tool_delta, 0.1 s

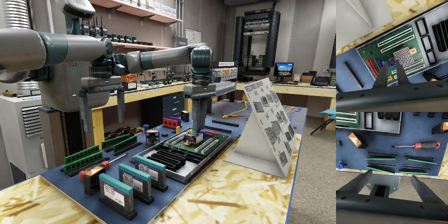R -224 215 681, 0 100 0, -63 0 -78, 128. L 121 245 742, 0 100 0, -79 0 -61, 22. Camera 325, 0 24 97, 100 0 0

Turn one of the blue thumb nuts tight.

R500500500 L500501501500500569478
